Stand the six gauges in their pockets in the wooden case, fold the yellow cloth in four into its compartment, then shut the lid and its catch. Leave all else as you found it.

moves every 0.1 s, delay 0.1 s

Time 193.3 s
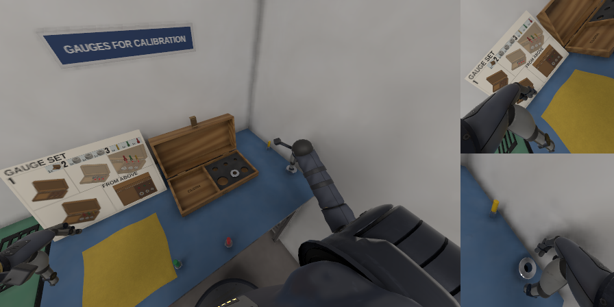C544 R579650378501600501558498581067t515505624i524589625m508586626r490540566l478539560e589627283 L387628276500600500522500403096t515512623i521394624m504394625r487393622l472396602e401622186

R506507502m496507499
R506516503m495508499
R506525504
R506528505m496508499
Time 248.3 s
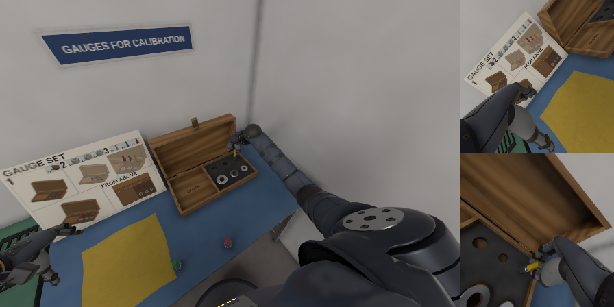C544 R506645396504600509446495584003t513536624i526555626m507553625r490542556l478542551e566619312 L388628276500600500523500403096t515512623i521395625m504393626r487393622l472395602e371561176

R499500499506500497500
hold
R500499500501500499500
hold
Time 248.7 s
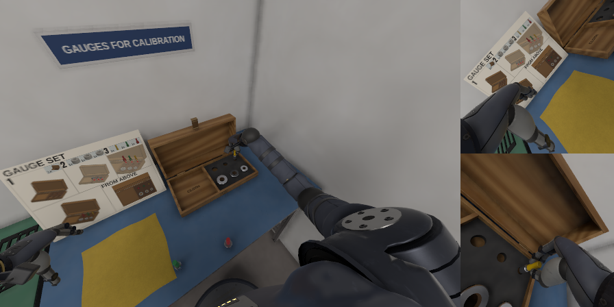C544 R506645396508598516445491583003t513535624i526555626m507553625r490542556l478542551e567620310 L388628276500600500523500403096t515512623i521395625m504393626r487393622l472395602e371561176

hold
Rt505510497
hold
R500500500
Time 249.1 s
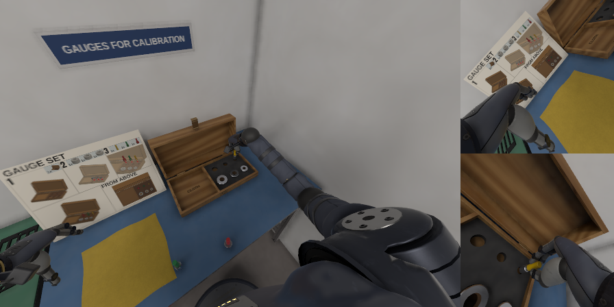C544 R506645396508598516445491583004t514535624i526555626m507553625r490542556l478542551e567620310 L388628276500600500523500403096t515512623i521395625m504393626r487393622l472395602e371561176

hold
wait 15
Rt506511497i496488495
hold
hold
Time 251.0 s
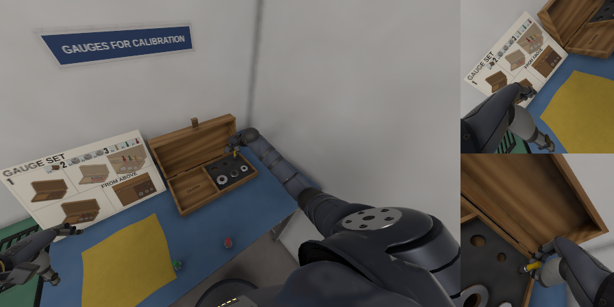C544 R506645396508598516445491583004t515535624i526555626m507553625r490542556l478542551e567620310 L388628276500600500523500403096t515512623i521395625m504393626r487393622l472395602e371561176

R501502501
R502504502
R502507501
R501509500
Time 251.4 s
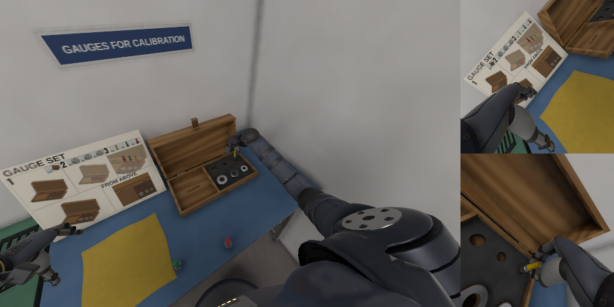C544 R507646396508598516445491583004t515535624i526555626m507553625r490542556l478542551e567620310 L388628276500600500523500403096t515512623i521395625m504393626r487393622l472395602e371561176

R500510499
R500509500
R500505500
hold
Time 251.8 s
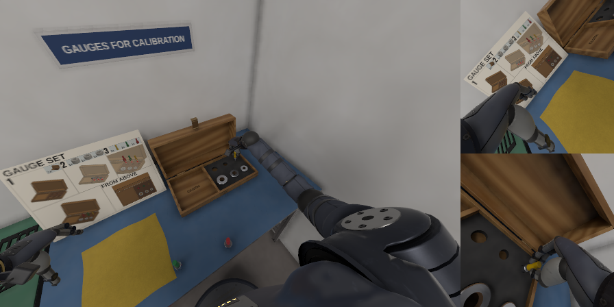C544 R507650396508598516445491583004t515535624i526555626m507553625r490542556l478542551e567621309 L388628276500600500523500403096t515512623i521395625m504393626r487393622l472395602e371561176

hold
hold
hold
hold
hold
hold
R500500500
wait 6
Rt503506498i497493497
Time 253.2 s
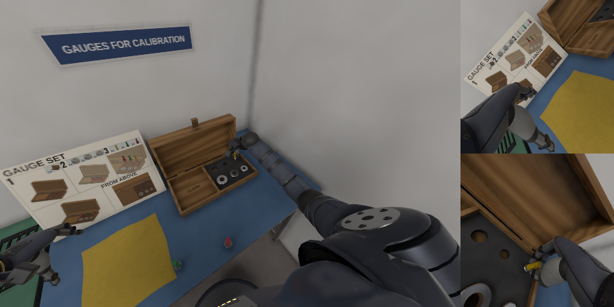C544 R507650396508598516445491583004t515535624i526555626m507553625r490542556l478542551e567621309 L388628276500600500523500403096t515512623i521395625m504393626r487393622l472395602e371561176

Rt500501500i499499500
Rt500499500i500501500m500501500
Rt500497500i500502500m500503500
Rt500496500i500503499m500505500
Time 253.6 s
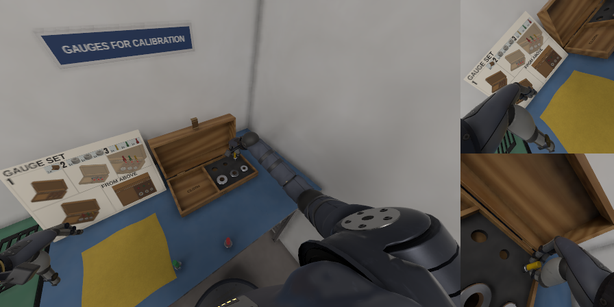C544 R507650396508598516445491583007t515533624i526558626m507554625r490542556l478542551e567621309 L388628276500600500523500403096t515512623i521395625m504393626r487393622l472395602e371561176

Rt500494500i500508500m500510501r500499501l500499501
Rt500492500i499510499m500512500r500497503l500500503
Rt500496500r500498506l500499503
Ri499503499m500505500l501498506
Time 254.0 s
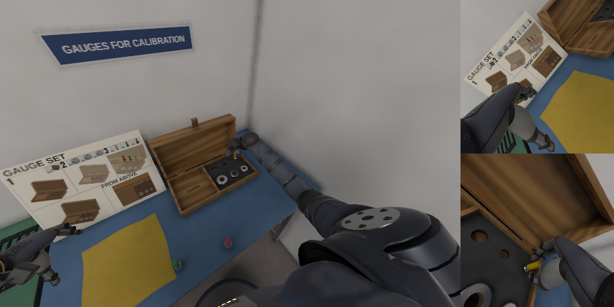C544 R507650396508598516445491583025t515526624i525567625m507566625r490540559l478541553e567621309 L388628276500600500523500403096t515512623i521395625m504393626r487393622l472395602e371561176

hold
R500495500r500500502l500500503
R500482500i499500500r500500502l500500502
R500472496500499500500t500497500i499503500m500503500r500500502
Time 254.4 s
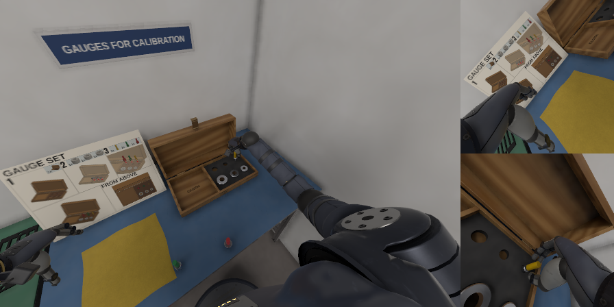C544 R507647396508598516445491583026t515526624i524568625m507567625r490540563l478540558e567621310 L388628276500600500523500403096t515512623i521395625m504393626r487393622l472395602e371561176

R499473485499495500500r500500502
R498482472499490500500r500500502l501500501
R498491461498485500500
R497498454497482499500
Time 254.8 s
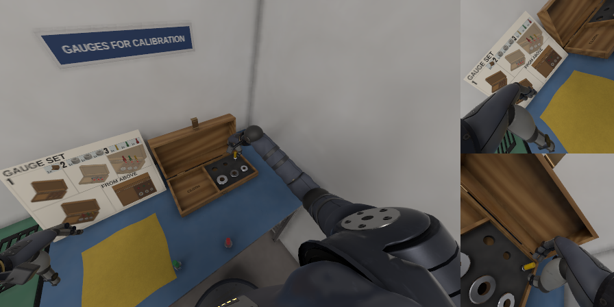C544 R506639385506599516435492575032t515524624i523571625m507570625r490540566l479539559e573620308 L388628276500600500523500403096t515512623i521395625m504393626r487393622l472395602e372561176

R497500451497481499500
R496501451497481499500
R496500451496481500500e519500485
R496501451496481500500
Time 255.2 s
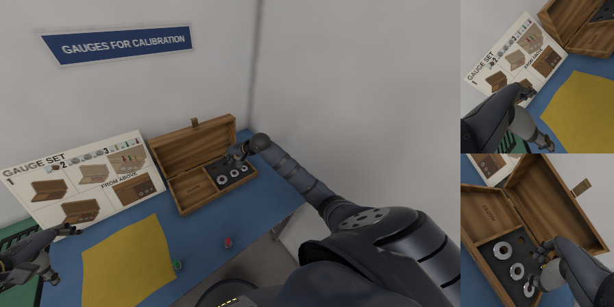C544 R504639367504599514418495558032t515523624i523571625m507570625r490540566l479539560e581620303 L388628276500600500523500403096t515512623i521395625m504393626r487393622l472395602e371561176

R497501451497481500500
R497500451497481499500
R496500451496481499500
R496501451496481499500
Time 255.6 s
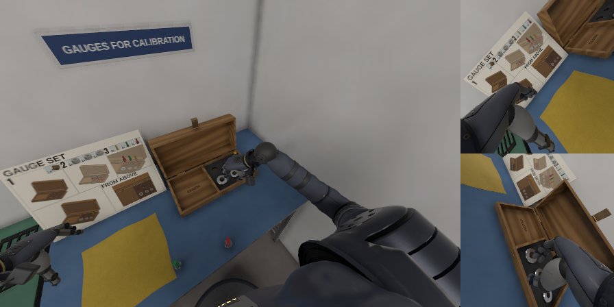C544 R503639344501599510405498530032t515523624i523571625m507570625r490540566l479539560e590618297 L388628276500600500523500403096t515512623i521395625m504393626r487393622l472395602e371561176

R496501451497482500500
R496500451497482500500
R497500451496481499500e505500494
R496500452496481499500
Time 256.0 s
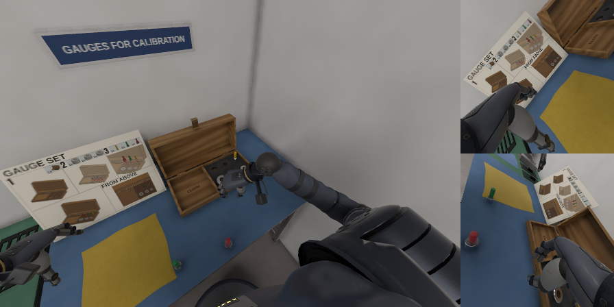C544 R501639323500600507400500503032t515523624i523571625m507570625r490540566l479539560e594617294 L388628276500600500523500403096t515512623i521395625m504393626r487393622l472395602e371561176

R496500452497481500500
R496500452497482500500
R496500452497482499500
R496501455497483499500
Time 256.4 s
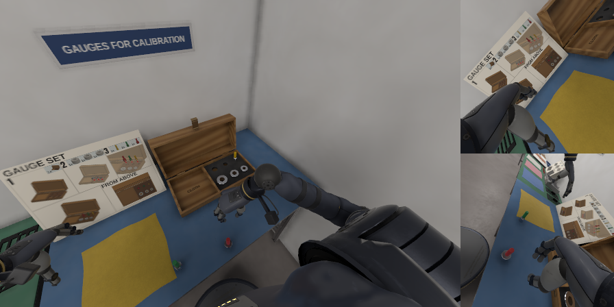C544 R500639302500600503403501476032t515523624i523571625m507570625r490540566l479539560e595618292 L388628276500600500523500403096t515512623i521395625m504393626r487393622l472395602e371561176

R497505463497486500500
R498507475498490500500
R499507488499495500500
R500505497
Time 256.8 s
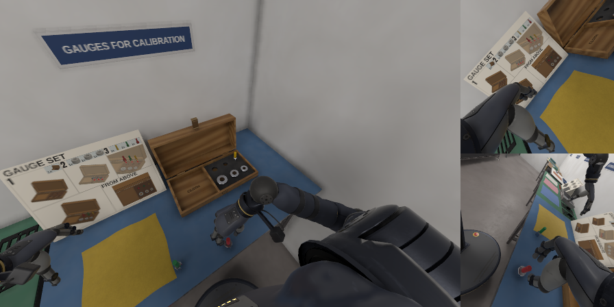C544 R499641290500600501408500461032t515523624i523571625m507570625r490540566l479539560e593619291 L388628276500600500523500403096t515512623i521395625m504393626r487393622l472395602e372561176

hold
hold
hold
R500500500
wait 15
R500510502e500503494
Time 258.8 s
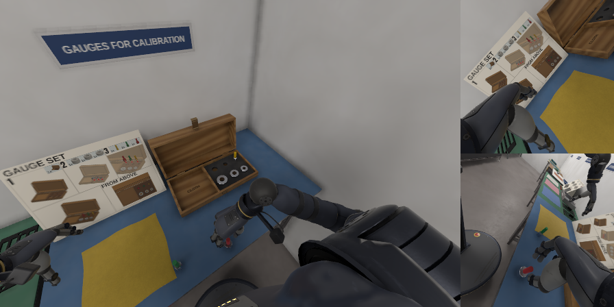C544 R499642290500600500408500461032t515523624i523571625m507570625r490540566l479539560e594620291 L388628276500600500523500403096t515512623i521395625m504393626r487393622l472395602e371561176

R500520504
R500525503
R500523501
R500514500
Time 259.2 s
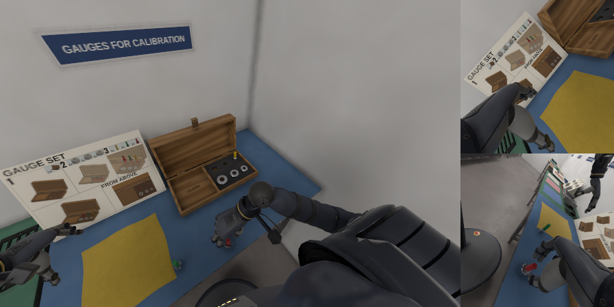C544 R499650291500600500408500461032t515523624i523571625m507570625r490540566l479539560e595620287 L388628276500600500523500403096t515512623i521395625m504393626r487393622l472395602e371561176

R500505500
hold
Rt500505500i500497500m500496500
Rt500506500i500496500m500495500
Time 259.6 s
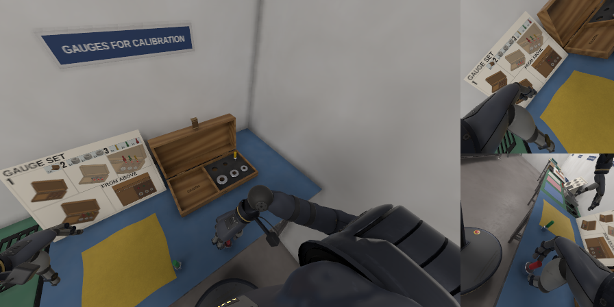C544 R499652292500600500408500461032t515523624i523571625m507570625r490540566l479539560e595621286 L388628276500600500523500403096t515512623i521395625m504393626r487393622l472395602e372561176

hold
Rt500505500i500496500m500495500
Rt500504500i500496500m500495500
Rt500504500i500496500m500495500
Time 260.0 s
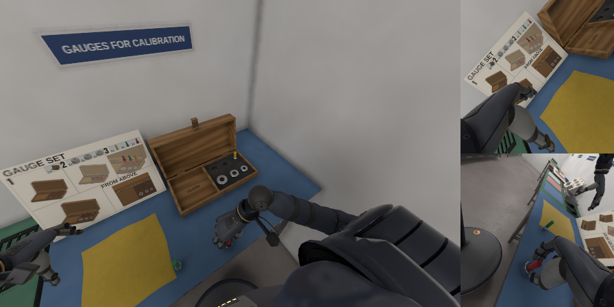C544 R499652292500600500408500461019t515530624i523566625m507564625r490540566l479539560e595621286 L388628276500600500523500403096t515512623i521395625m504393626r487393622l472395602e371561176

Rt500504500i500496500m500495500
Rt500504500i500496500m500495500
Rt500504500i500496500m500495500
Rt500505500i500496500m500499500
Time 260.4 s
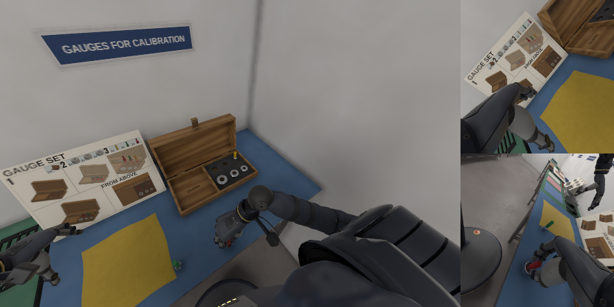C544 R499652292500600500408500461010t515534624i523561625m507559625r490540566l479539560e595621286 L388628276500600500523500403096t515512623i521395625m504393626r487393622l472395602e372561176

Rt500500499i500496500
Rt500504499i500499500m499497499
Rt501509497i499497499m499493498r500501498l500500498
Rt502514496i499496498m499492497r500500497
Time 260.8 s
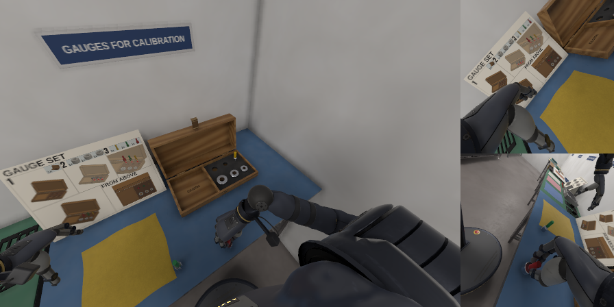C544 R499652292500600500408500461008t515535624i524559626m506557626r490540566l479539560e595621286 L388628276500600500523500403096t515512623i521395625m504393626r487393622l472395602e372561176

R500497500t501512496i499495498m500494497l501500497
R500484501t501512496i499494498m500494497r500500497
R499471506500501500500i499493498r500500497l501501497
R495470520500505500500
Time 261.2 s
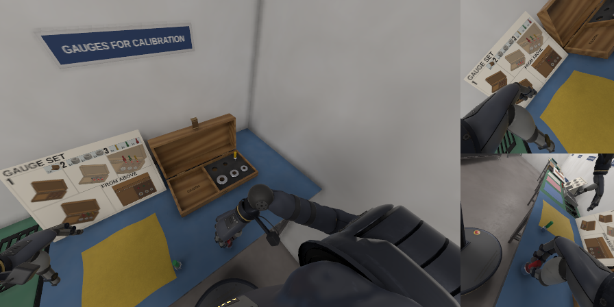C544 R499648292500600500408500461004t516538624i524560625m506556625r490540562l479539557e594620290 L388628276500600500523500403096t515512623i521395625m504393626r487393622l472395602e371561176

R492477536500510500500t500512496i498492497m500494497r500500497l500500498e485501518
R490487546499512500500t500514495i498491497m500493497l500500498
R489495551500513500500t501516494i498490496r500501497l500500498
R489499552500514500500l500501498
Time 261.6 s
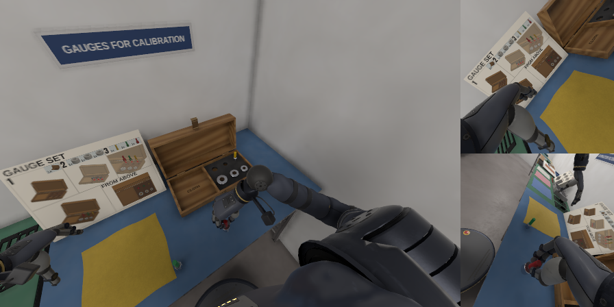C544 R495640308500600500403500475004t516538624i524559625m506555625r490540559l479540554e588620297 L388628276500600500523500403096t515512623i521395625m504393626r487393622l472395602e372561176

R489500552500514500500r500501498l500501498
R489500552501514500500r500501499
R489500552501514500500e479501514
R489500551501514500500e478501514
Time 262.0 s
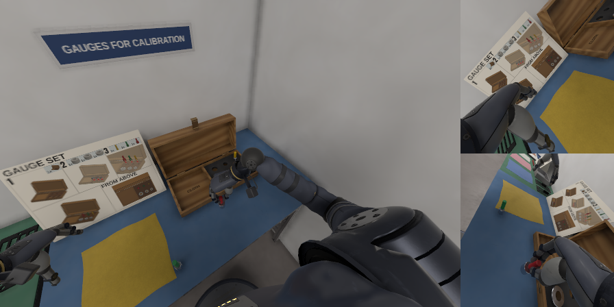C544 R491640327500600500400500493004t516538624i524559625m507555625r490541557l478541552e582620302 L388628276500600500523500403096t515512623i521395625m504393626r487393622l472395602e371561176

R489499551501514500500r500501499l500501499e478499515
R490499551501514500500
R490499552501514500500
R489500552501514500500
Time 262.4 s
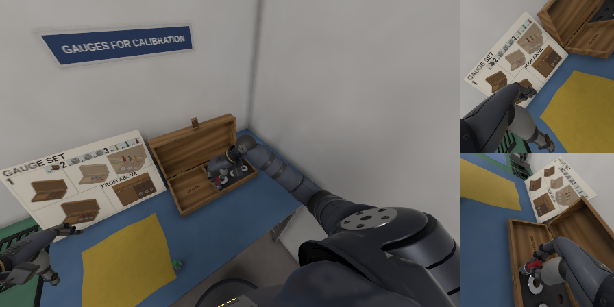C544 R486640352500600500401500516004t516538624i524559625m507555625r490542556l478542551e570619311 L388628276500600500523500403096t515512623i521395625m504393626r487393622l472395602e372561176

R489500551501513500500
R490500546501512500500
R491501539501511500500
R494507526501507500500
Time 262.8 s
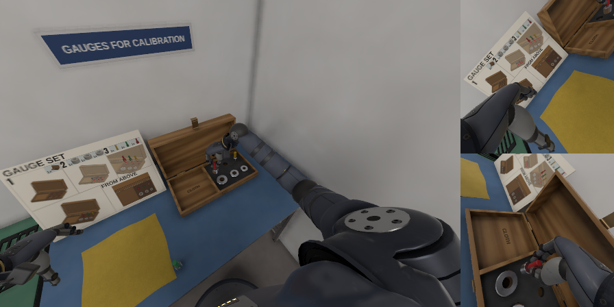C544 R481640373500600499406500534004t516538624i524559625m507555625r490542556l478542551e560615317 L388628276500600500523500403096t515512623i521395625m504393626r487393622l472395602e372561176

R497512513501504500500
R500510505t500515495r499501500
hold
hold
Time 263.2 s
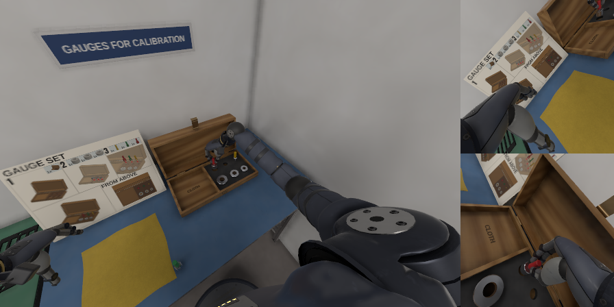C544 R480644379500600500408500539004t515538624i524559625m507555625r490543556l478542551e558615318 L388628276500600500523500403096t515512623i521395625m504393626r487393622l472395602e371561176

hold
hold
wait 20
R500502500
R500504501
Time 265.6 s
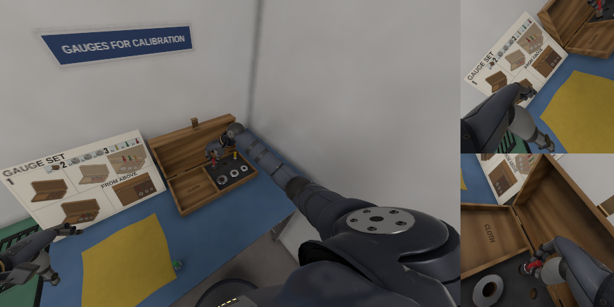C544 R480644379500600500408500539004t515538624i524559625m507555625r490543556l478542551e558616318 L388628276500600500523500403096t515512623i521395625m504393626r487393622l472395602e371561176

R500506501
R500507500
R500508500
R500507500
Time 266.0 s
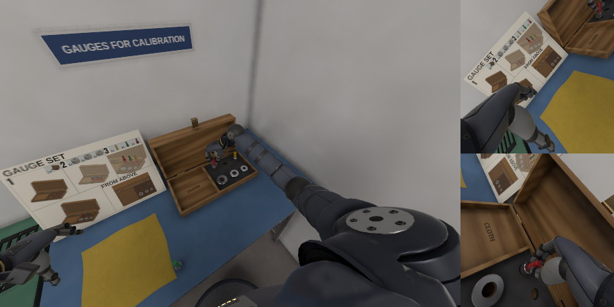C544 R480647379500600500408500539004t515538624i524559625m507555625r490543556l478542551e557616317 L388628276500600500523500403096t515512623i521395625m504393626r487393622l472395602e372561176

R500507500
R500507499
hold
R501501500
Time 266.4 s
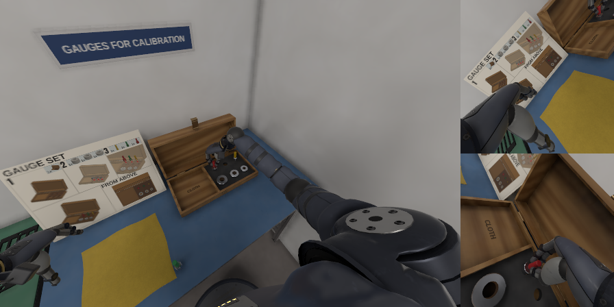C544 R480650379500600500408500539004t515538624i524559625m507555625r490543556l478542551e557617316 L388628276500600500523500403096t515512623i521395625m504393626r487393622l472395602e372561176

Rt499515494i497489496m499494497
hold
hold
hold
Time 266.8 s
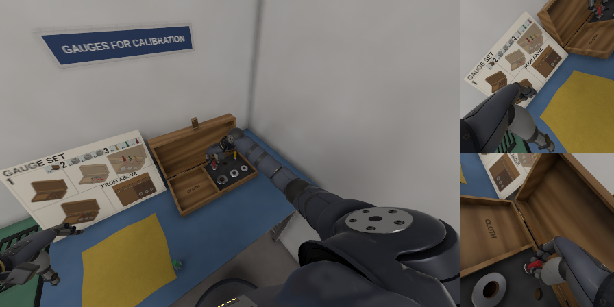C544 R480650379500600500408500539004t514538624i524559625m506555625r490543556l478542551e557617316 L388628276500600500523500403096t515512623i521395625m504393626r487393622l472395602e371561176

hold
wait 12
Rt501512496i499491497m500495498
Rt500505499i499497499m500498499
Rt500499500i500501500m500501500
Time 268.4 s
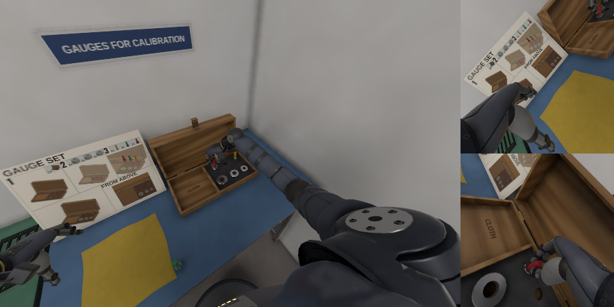C544 R480650379500600500408500539004t514538624i524559625m506555625r490543556l478542551e557617316 L388628276500600500523500403096t515512623i521395625m504393626r487393622l472395602e371561176

R500500500t500498500i499502500m500502500
Rt500497500i500503500m500503500
Rt500496500i500504500m500504500
Rt500491500i500509500m500510500r500500503l500499501
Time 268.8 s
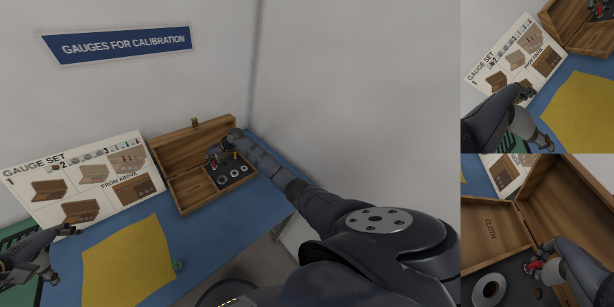C544 R480650379500600500408500539010t514535624i523562625m506558625r490543556l478542551e557617316 L388628276500600500523500403096t515512623i521395625m504393626r487393622l472395602e371561176

Ri500506500r500499504l501498505
Rt501495500i500502500r501496505l500498504
Rt501498500i500499500r500498506l501498506
R500498500r500501504
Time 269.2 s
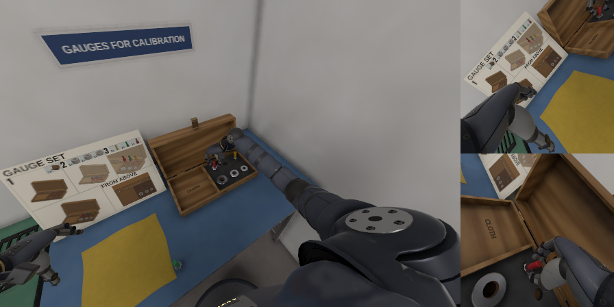C544 R480650379500600500408500539025t514527624i523568625m506567625r490540561l478540555e557617316 L388628276500600500523500403096t515512623i521395625m504393626r487393622l472395602e371561176

R500487500r500501503l501500504
R500474499t500497500i500503500m501503500r500500502l500500502
R498472489500498500500
R495478475500495500500t500497500r500499501
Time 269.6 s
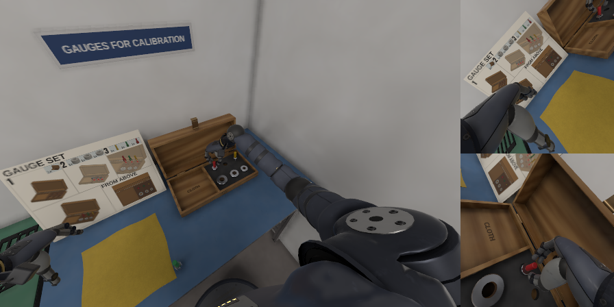C544 R480645379500600500408500539026t515526624i523567625m506568625r490541565l479539559e558616318 L388628276500600500523500403096t515512623i521395625m504393626r487393622l472395602e371561176

R491488461500492500500m500501500
R489496451499491500500r500500501
R488500447499490500500
R488500446500489500500
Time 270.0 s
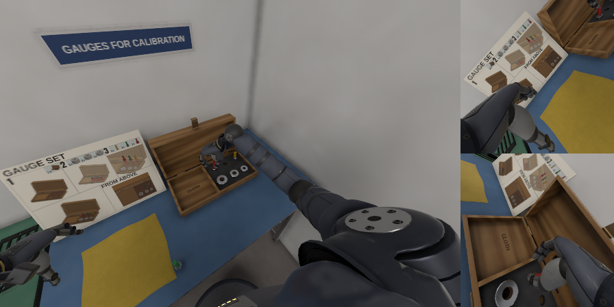C544 R476639364500600500405500530031t515523624i523570625m507570625r490540566l478539559e560618315 L388628276500600500523500403096t515512623i521395625m504393626r487393622l472395602e371561176

R489500446500489500500
R489500447499490500500
R488500447499490500500e496511486
R488500447499489500500e494512486
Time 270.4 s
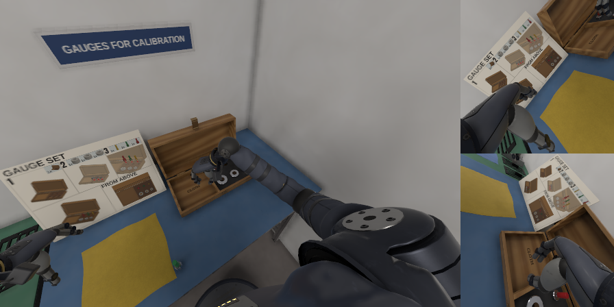C544 R471639338500600501401500513032t515523624i523570625m507570625r490540566l478539559e561623308 L388628276500600500523500403096t515512623i521395625m504393626r487393622l472395602e371561176

R488500446499489500500
R488500447500490500500
R488500447500490500500
R489500447499490500500
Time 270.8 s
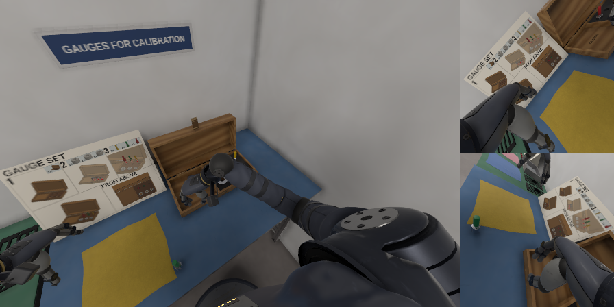C544 R467639318500600501400500499032t515523624i523570625m507570625r490540566l478539559e559627304 L388628276500600500523500403096t515512623i521395625m504393626r487393622l472395602e372561176

R489500446499489500500
R488500446500489500500
R488499447500490500500
R489500448499490500500
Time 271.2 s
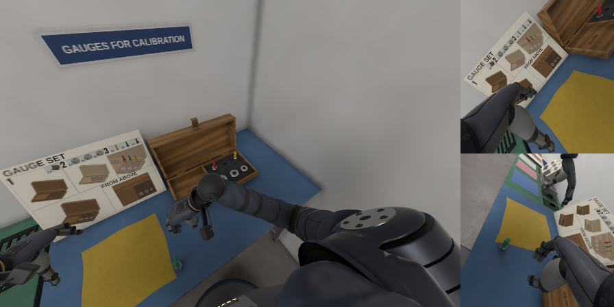C544 R461639292500600501402500482032t515523624i523570625m507570625r490540566l478539559e551631298 L388628276500600500523500403096t515512623i521395625m504393626r487393622l472395602e371561176

R491503456499491500500
R493507466500493500500
R496507481
R499506494
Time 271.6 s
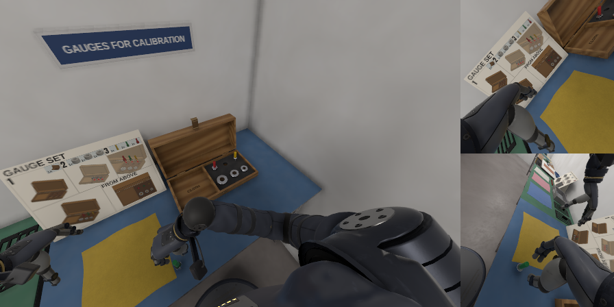C544 R458641275500600501404500471032t515523624i523570625m507570625r490540566l478539559e547633293 L388628276500600500523500403096t515512623i521395625m504393626r487393622l472395602e372561176

R500503500
hold
hold
hold
